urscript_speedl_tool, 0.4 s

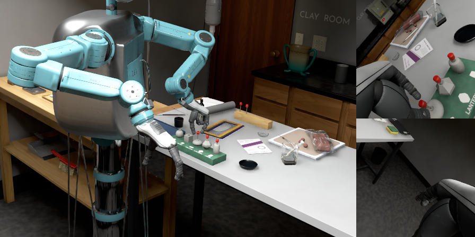R -18 607 1219, 0 100 1, 81 0 -58, 96, tips 15 -12 123, 21 106 124, 4 106 125. L 113 740 1836, -3 100 -1, -91 -3 -41, 12, tips 15 -28 125, 15 -65 126, 7 -44 72. Base. Camera 829, 1 35 94, 100 -4 0

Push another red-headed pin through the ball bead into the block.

speedl(in_tool([0.000, 0.000, 0.000, 0.00, 0.00, 0.00]), a=5) # right
rq_move(0) # right
set_thumb([0.000, 0.000, 0.000]) # right
set_index([0.000, 0.000, 0.000]) # right
set_middle([0.000, 0.000, 0.000]) # right
speedl(in_tool([-0.002, -0.002, -0.018, 0.00, 0.00, 0.00]), a=5) # left
rq_move(222) # left
set_thumb([0.000, 0.000, 0.000]) # left
set_index([0.000, 0.000, 0.000]) # left
set_middle([-0.002, 0.000, 0.002]) # left
set_base([0.000, 0.000, 0.000])
